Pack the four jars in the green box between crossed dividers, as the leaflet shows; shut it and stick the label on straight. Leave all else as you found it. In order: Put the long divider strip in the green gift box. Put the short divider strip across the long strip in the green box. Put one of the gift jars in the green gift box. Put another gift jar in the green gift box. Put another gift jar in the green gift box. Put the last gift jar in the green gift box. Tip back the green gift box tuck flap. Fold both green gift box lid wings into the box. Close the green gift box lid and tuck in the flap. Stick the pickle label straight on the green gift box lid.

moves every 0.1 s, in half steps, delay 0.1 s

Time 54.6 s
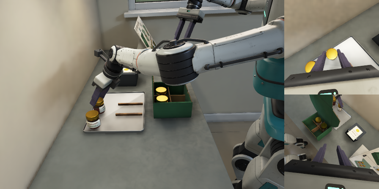C530 R540583498461587469437500578045e634546543 L444620436452584525546500589048e516548357

L511414495
L531402485
L551404475500498500500
L569412464498498499500
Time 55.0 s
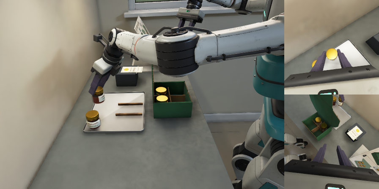C530 R540583498461587469437500578045e634546543 L447603434451584525546500589048e515540351

L584420457
L592422453500498497500
L593424451
L593424451498498499500e524462441
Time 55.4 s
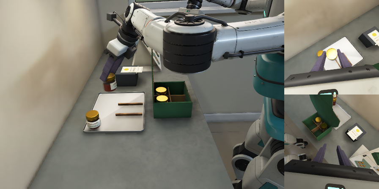C530 R540583498461587469437500578045e634546543 L464585425451584524545500589048e518532336

L594426453
L596430457498498499500
L598438461500496497500
L605456473500496497500
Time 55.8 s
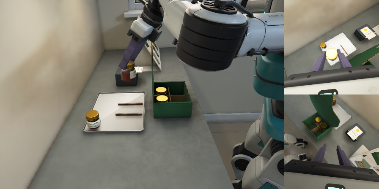C530 R540583498461587469437500578045e634546543 L484569414451584524544501590048e523525325

L611476487500496497500
L607498507500494500500
L596518528500494500500e475480551
L578540552501496498500e467484585
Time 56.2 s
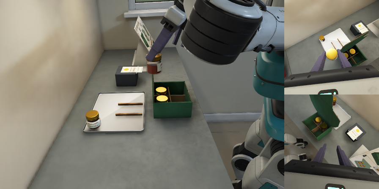C530 R540583498461587469437500578045e634546543 L507563411450584522541500591048e523521324

L558558573501496498500
L545570588
L536574593500498500500
L533576596500498500500
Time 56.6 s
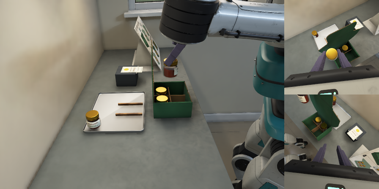C530 R540583498461587469437500578045e634546543 L520575425450584520538500593048e516521346

L532576595500498500500
L529570589e507532605
L526560576503498500500
L519542556
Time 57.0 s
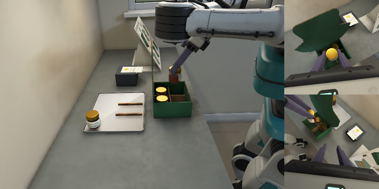C530 R540583498461587469437500578045e634546543 L528592445449584518536501593048e516529373

L511526535
L504512515
hold
L500498500
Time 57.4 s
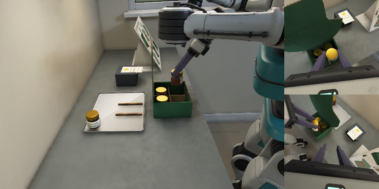C530 R540583498461587469437500578045e634547543 L531598453449584519535500594048e518533383

hold
hold
hold
L500510500
L500524500
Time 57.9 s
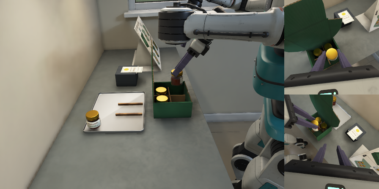C530 R540583498461587469437500578045e634547543 L531598453449584519535500594048e518533382

L503546500
L502560501
L503566500499500502500
L503562500
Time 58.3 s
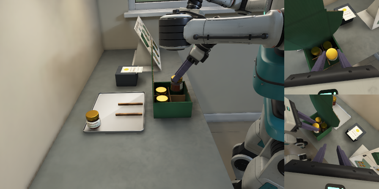C530 R540583498461587469437500578045e634547543 L531608453449584519535500594048e518538383

L500548500
L500534500
L501520498
L501512498500500500512
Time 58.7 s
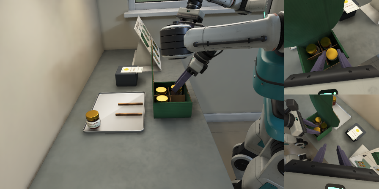C530 R540583498461587469437500578045e634547543 L531619453449584519535501594048e520545384

L500506500
hold
hold
hold
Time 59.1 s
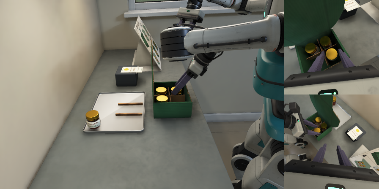C530 R540583498461587469437500578045e634547543 L531620453448584519535501594060e520546384

hold
L503488500
L502474497
L501456488e491466488
L498440476
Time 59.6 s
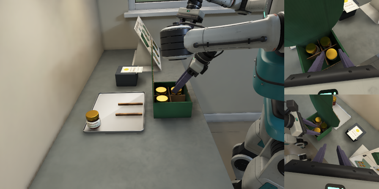C530 R540583498461587469437500578045e634547543 L531618453449584519535500594060e519544384

L489430455501498498500
L480428433500496497512
L469426418500496497500
L464428407501496498500
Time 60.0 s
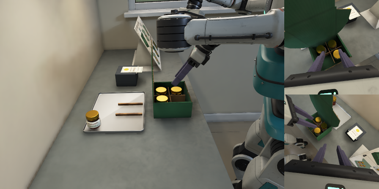C530 R540583498461587469437500578045e634546543 L529603444449584519534499594060e516535374

L461432402501494498500
L458434402498494499500e514458373
L450436409498494499500e527460379
L440438416497494500500
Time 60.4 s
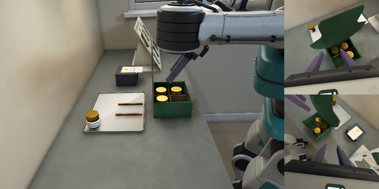C530 R540583498461587469437500578045e634546543 L520588423450585518531498595072e515526347

L425446423496492499500
L412454430493492500500
L406472446494492501500
L404496465
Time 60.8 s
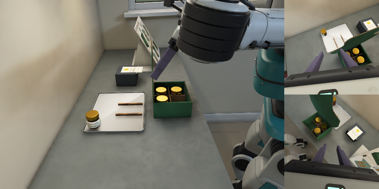C530 R540583498461587469437500578045e634546543 L504576407449585514527500596072e523523324

L400526484
L398552500e494520508
L399568513500500503500e487522518
L400574518502502504500e484526525
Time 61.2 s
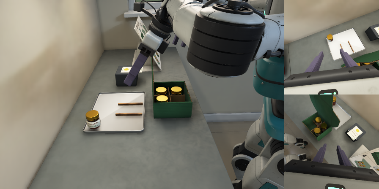C530 R540583498461587469437500578045e634546543 L483580403450586511524502597072e525526321

L400578518
L400576518502502504500
L410570518
L421562516503502502500
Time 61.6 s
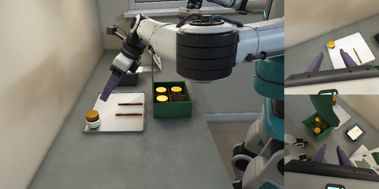C530 R540583498461587469437500578045e634546543 L461596407449585512525501597072e521532328

L443546513503502502500
L466528510
L485512507
hold
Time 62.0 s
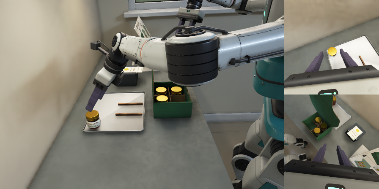C530 R540583498461587469437500578045e634546543 L448607409448584514526500597072e518537335

hold
hold
L496512502
L492522504
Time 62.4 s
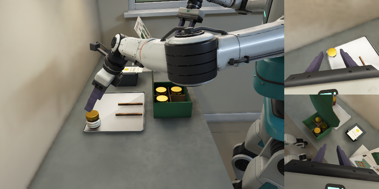C530 R540583498461587469437500578045e634546543 L447607410448584514526500596072e518537335

L486538505
L481546506e497514518
L484546505
L486538505500500503500
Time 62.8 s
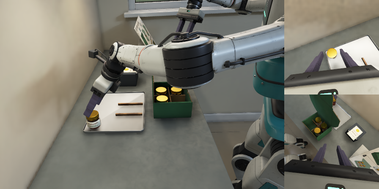C530 R540583498461587469437500578045e634546543 L444614411448584514526500596072e517540338

L490526503
L496514502
L498504499
hold
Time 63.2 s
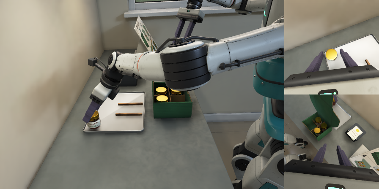C530 R540583498461587469437500578045e634546543 L442620411447584514526500596072e517543341

L500500500500500500460
L500500500500500500460
L500500500500500500460
L500500500500500500460
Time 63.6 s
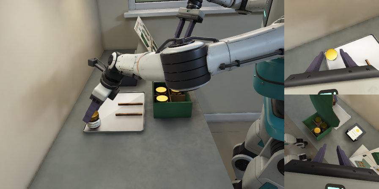C530 R540583498461587469437500578045e634546543 L442621411447584514526500596059e517543341

L500500500500500500460
L500500500500500500490
L500500500500500500490
L500500500500500500490
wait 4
L500486500
L500468500
L503436500
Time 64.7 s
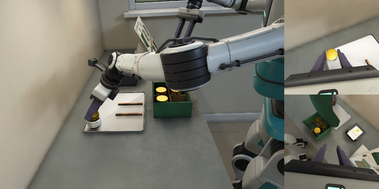C530 R540583498461587469437500578045e634546543 L442620411447584514526500596048e517543341

L511414498
L528402499
Re500500500 L546400494e508452469
L568404493498498499500
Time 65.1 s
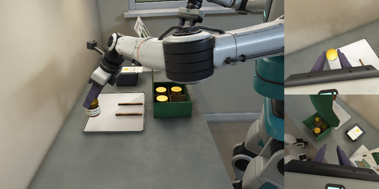C530 R540583498461587469437500578045e634546543 L445603411447584515526500596048e518536336

L582408490
L590412489498498499500
L593412489498498499500
L594418490498498499500
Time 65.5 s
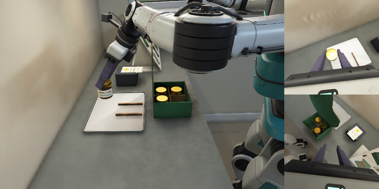C530 R540583498461587469437500578045e634546543 L462583409447584514525501597048e521527328

L595424493498498499500e512462487
L603440499500496497500
L610458502
L617476506502496497500
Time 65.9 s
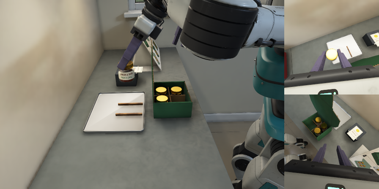C530 R540583498461587469437500578045e634546543 L483567407447584512524501597048e524520324

L621492512
L611512522502496497500e486478539
L596534535
L577558551501498498500
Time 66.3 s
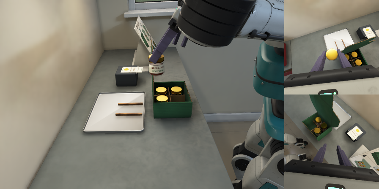C530 R540583498461587469437500578045e634546543 L508564409447584513521499598048e522516328

L561578562500498500500
L549588568498498499500
L545592570
L541586565500500500500e491540607
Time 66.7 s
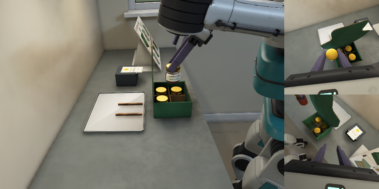C530 R540583498461587469437500578045e634546543 L522580421447584511519499598048e516519351

L536574556e500536592
L525552541500500500500
L517532525
L507514510
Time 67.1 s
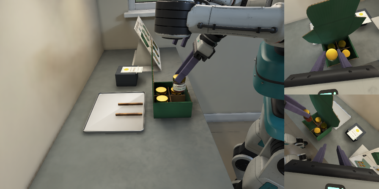C530 R540583498461587469437500578045e634546543 L530596433446584510519500598048e516527371

hold
hold
hold
hold
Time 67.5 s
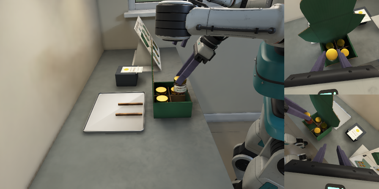C530 R540583498461587469437500578045e634546543 L530598434447584510519500598048e516528373

hold
L500512500
L500526500
L499546502
L499562502
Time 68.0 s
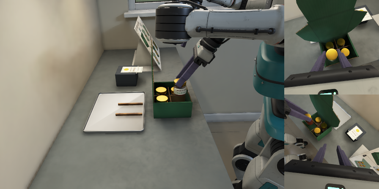C530 R540583498461587469437500578045e634546543 L530602434447584510519500598048e516530373

L502566501
L502562501500500500500e505534511
L500550500e506526512
L500536500500500500500e502518504
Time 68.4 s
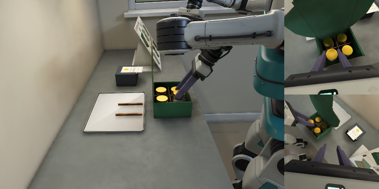C530 R540583498461587469437500578045e634546543 L530616434446584510519500598048e516538375

L500522500e502510504
L501514498500500500512
hold
hold
